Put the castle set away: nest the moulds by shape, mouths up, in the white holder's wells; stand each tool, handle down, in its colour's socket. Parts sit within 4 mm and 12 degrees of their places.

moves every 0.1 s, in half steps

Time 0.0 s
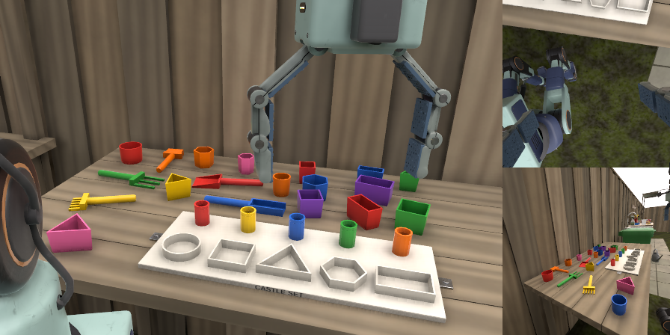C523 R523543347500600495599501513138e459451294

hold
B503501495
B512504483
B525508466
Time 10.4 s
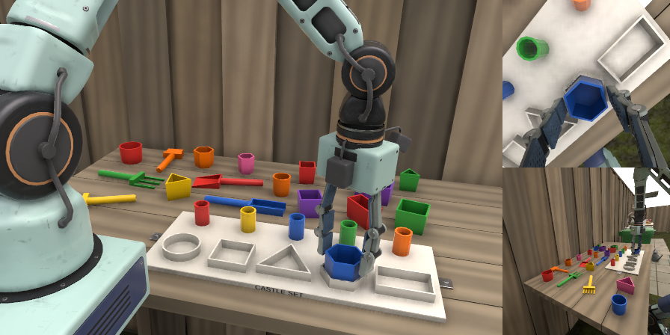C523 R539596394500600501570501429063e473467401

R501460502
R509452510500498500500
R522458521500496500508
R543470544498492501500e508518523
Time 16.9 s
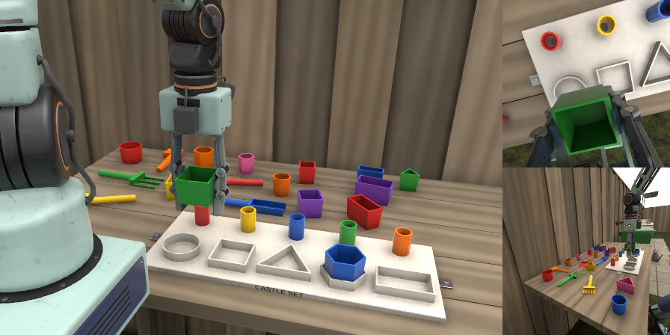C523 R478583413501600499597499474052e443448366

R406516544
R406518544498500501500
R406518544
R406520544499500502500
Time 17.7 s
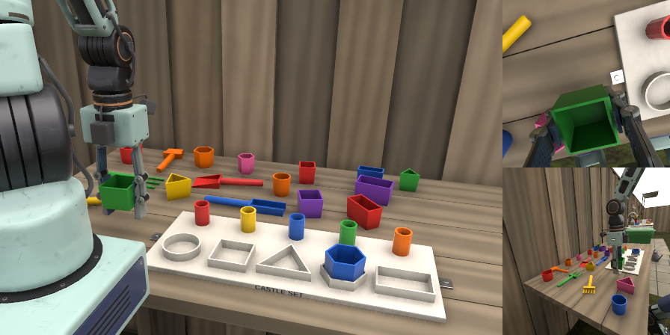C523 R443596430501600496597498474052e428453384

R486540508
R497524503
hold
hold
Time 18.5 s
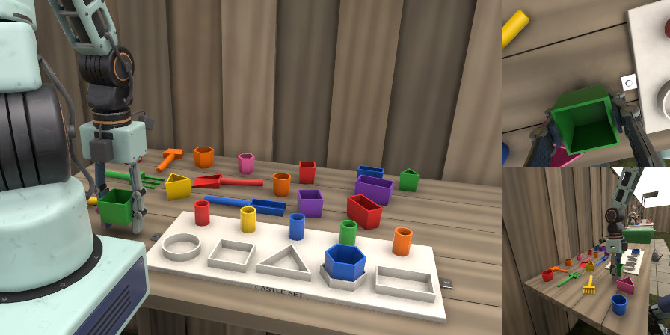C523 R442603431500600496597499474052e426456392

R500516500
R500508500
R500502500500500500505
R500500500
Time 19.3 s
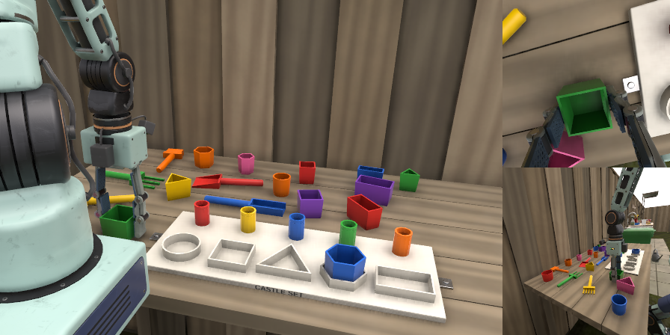C523 R442605431500600496597499474057e426457395

R500500500500500500515
hold
hold
hold
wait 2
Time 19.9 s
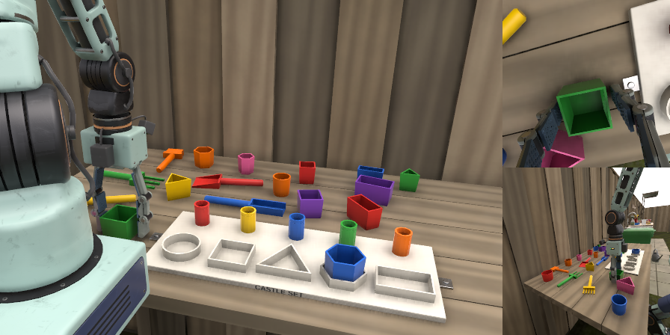C523 R442605431500600496597499474072e426457395

R500482500
R500462500
R500438500
R500424500502500499500
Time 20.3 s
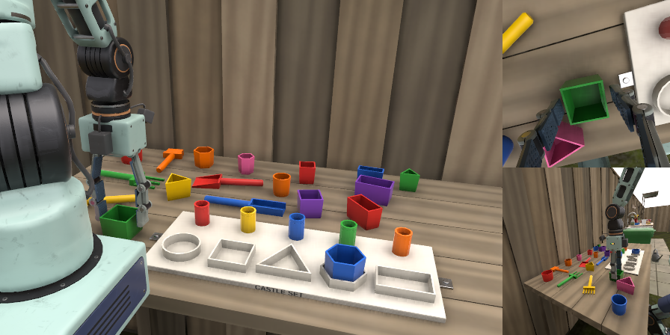C523 R442597431500600496597499474072e427454386

R499428498504500499500
R499446498504500501500
R498484499
R499516498502500499500
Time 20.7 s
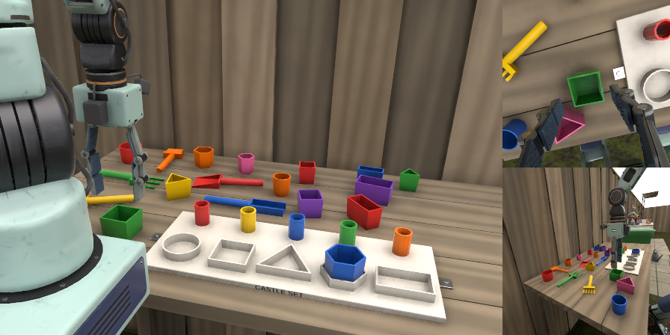C523 R441586430499600500597501474072e433449374

R500520500
hold
hold
hold
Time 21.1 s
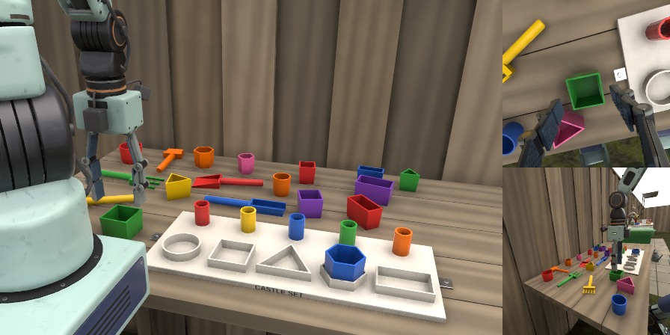C523 R441588430500600500597500474072e432450376

R499514502500506500500
R499528504500510500500
R499538502500508500500
R500536500
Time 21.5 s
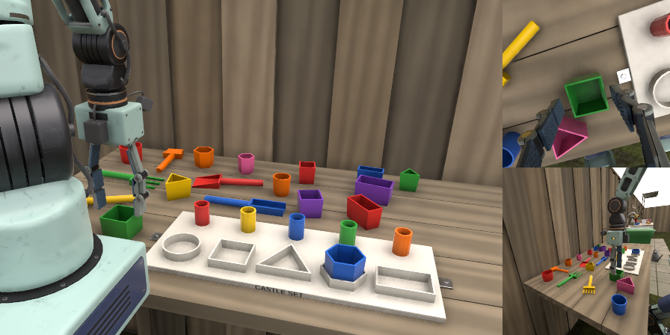C523 R441594431500600500595500469072e429452381

R502528499
R500518500500500500500
R500510500
hold
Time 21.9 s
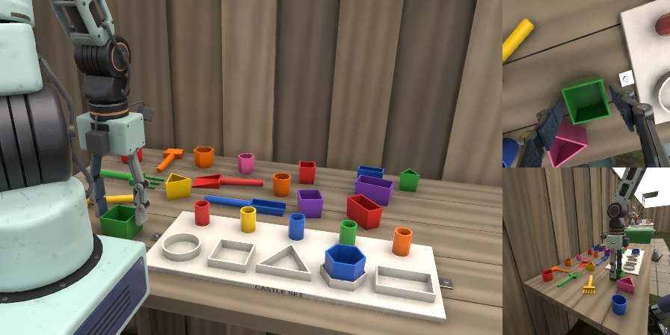C523 R441598431500600500595500469072e428453386

hold
R500498500500500500480
R500500500
hold
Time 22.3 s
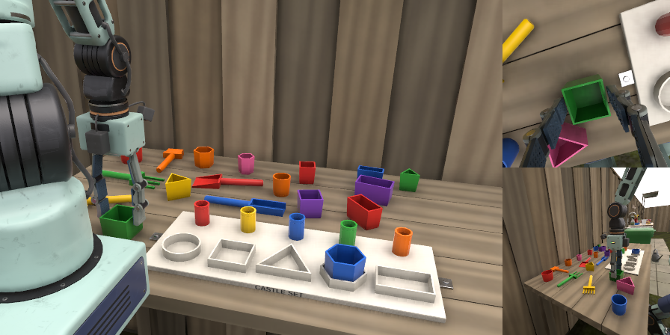C523 R441598431500600500595500469063e428453386

hold
R500500500500500500496
hold
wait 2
R498478501
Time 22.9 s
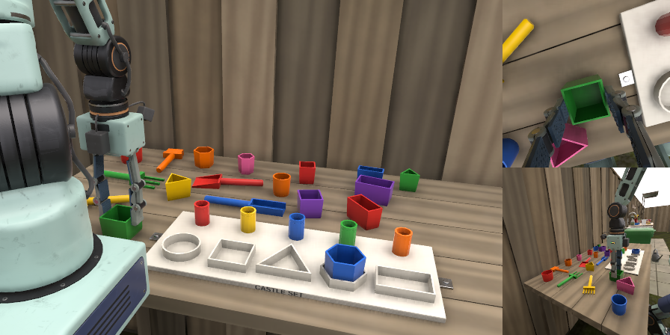C523 R441598431500600500595500469054e428453386

R500454500
R507436496
R516428491
R535434482498498501500
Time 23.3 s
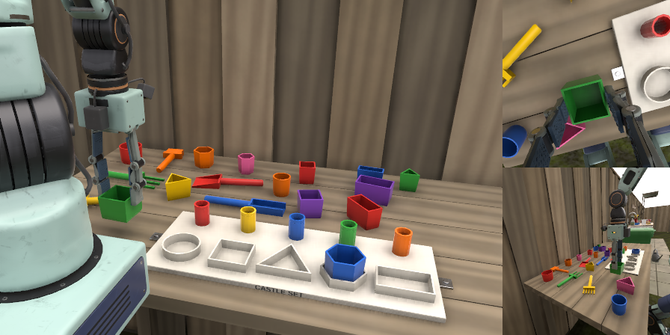C523 R443585430500600500595500469054e434449372

R553446475
R572462466500498500500
R586476458499496498500
R595488453e534502458
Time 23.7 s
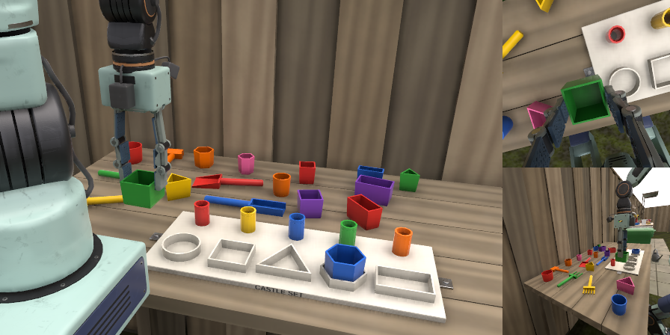C523 R455577424499600501596501471054e444448358

R597496453499498498500
R597502453499496498500
R600502454
R594506458499498498500
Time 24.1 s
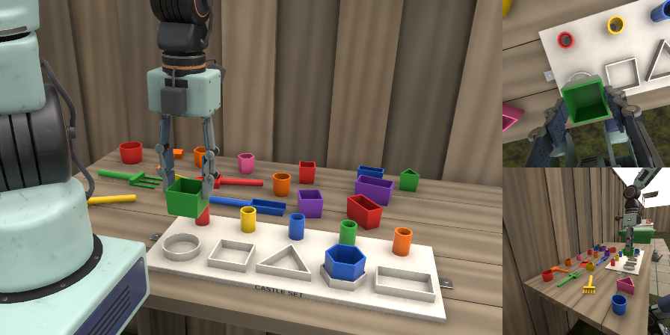C523 R479576413499600501596501473054e448448353

R587512460
R565518472
R539522485
R521516494
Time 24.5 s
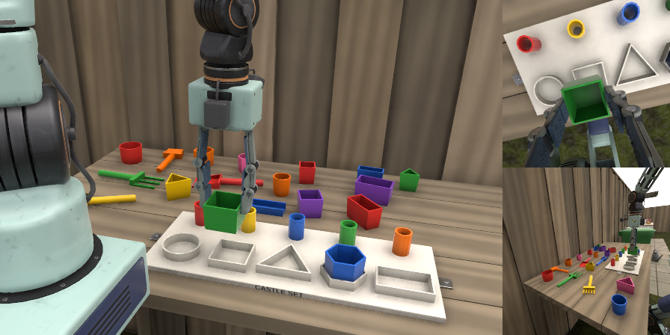C523 R493579406500600500596501474054e444448366

hold
hold
hold
R501518502
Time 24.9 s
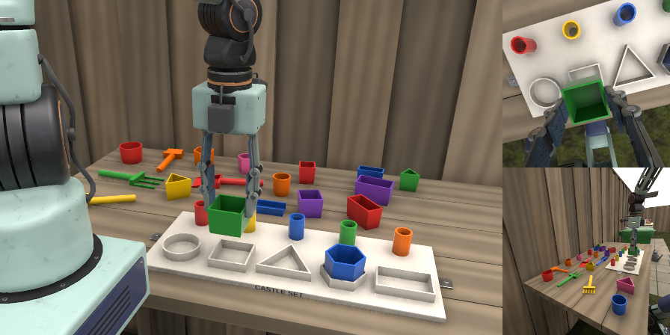C523 R494580406500600500596500474054e443448368

R503536505
R505546505500500500500
R505548503
R502544501
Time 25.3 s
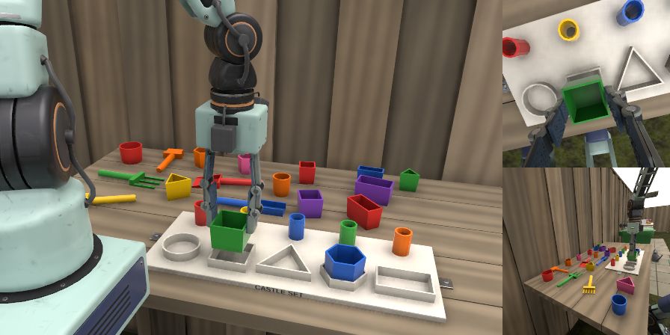C523 R494589407500600500597500474054e442452384

R501538502
R500526500
R499516498
R499508498
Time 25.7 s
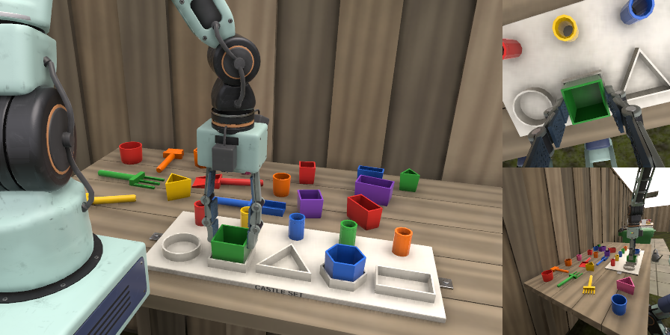C523 R495595407500600500597500474054e445454390

R500504500500500500510
hold
hold
hold
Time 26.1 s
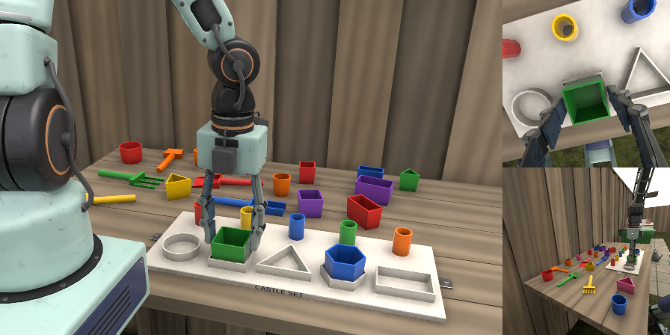C523 R495596407500600500597500474064e445455391

hold
hold
R500478500e488492485
R499458502e478484465
R496450516e476484459
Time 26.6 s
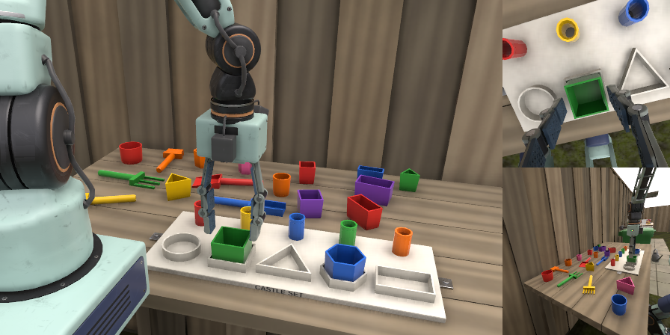C523 R494591407500600500597500474064e443453387

R493456535500500500497
R487468568
R481482592
R480494603498502501500
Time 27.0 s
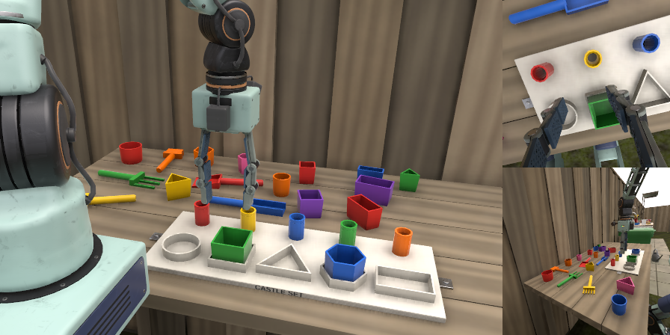C523 R491584423500600500597500474061e438453387

R480498603
R480500603502502501500e476532563
R479500605502502501500e475534561
R479500605502502499500
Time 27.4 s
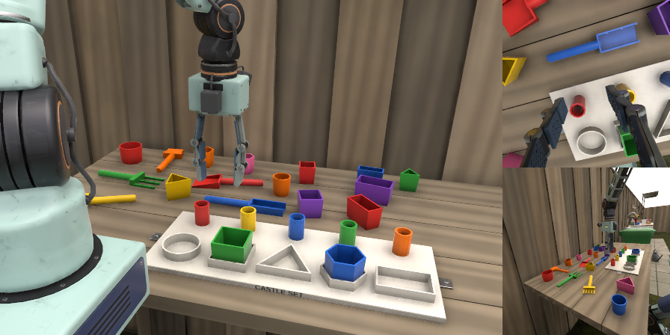C523 R487584446500600499596500472061e432460401

R481500605502502499500
R481500605502502499500
R479500605502502499500
R479500605502502499500
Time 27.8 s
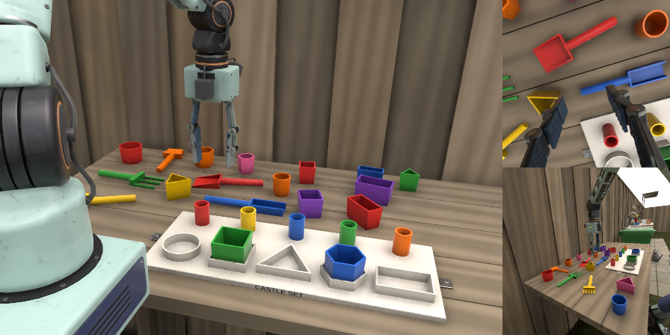C523 R482584469500600499596500471061e429468413

R481500605e492550554
R481500605502502501500e494554553
R479500605502502501500
R480498603502502499500
